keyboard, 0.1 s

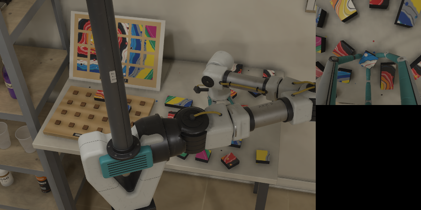R 158 1337 1252, 0 100 0, 57 0 82, 52, tips 0 -29 200, 29 17 200, -30 17 199. Base. Camera 1356, -4 70 71, 100 6 0

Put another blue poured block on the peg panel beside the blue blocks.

> r2 x19
